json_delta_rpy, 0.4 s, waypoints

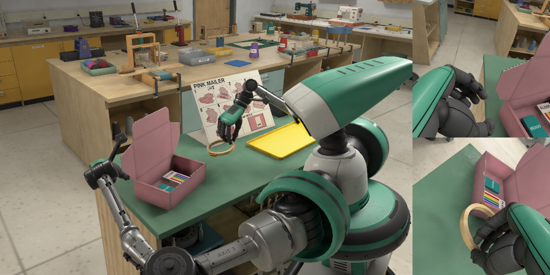R 517 -254 126, 2 -2 -100, 23 97 -1, 4, tips 15 37 123, 21 57 126, 4 54 123, -12 55 122, -28 53 109. L 613 225 170, 5 -74 -68, -100 -2 -5, 31, tips 15 -26 124, 21 -71 125, 4 -72 125, -13 -72 121, -28 -74 109. Base. Camera -133 835 734, 52 -74 -43, -82 -58 0

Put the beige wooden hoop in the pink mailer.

{"right": {"position": {"x": 41.7, "y": 90.0, "z": 1.0}, "rotation": {"roll": 0.4, "pitch": -0.5, "yaw": 5.3}, "grip": 0.00, "thumb": {"thumb_x": 1.1, "thumb_y": 11.1, "thumb_z": -3.3}, "index": {"index_x": 0.0, "index_y": -11.0, "index_z": -4.0}, "middle": {"middle_x": 0.0, "middle_y": -0.5, "middle_z": -0.4}, "ring": {"ring_x": -0.5, "ring_y": -1.7, "ring_z": -0.7}}, "left": {"position": {"x": 17.2, "y": -11.2, "z": 0.2}, "rotation": {"roll": -4.1, "pitch": 1.6, "yaw": 3.0}, "grip": 0.33, "thumb": {"thumb_x": 0.1, "thumb_y": 2.4, "thumb_z": -0.2}, "index": {"index_x": 0.0, "index_y": 1.0, "index_z": 0.0}, "middle": {"middle_x": 0.0, "middle_y": 2.0, "middle_z": 0.0}, "ring": {"ring_x": 0.0, "ring_y": 1.2, "ring_z": 0.0}, "little": {"little_x": 1.0, "little_y": 1.9, "little_z": 0.0}}, "base": {"forward": 0.0, "left": -0.1, "turn_left": 0.0}}
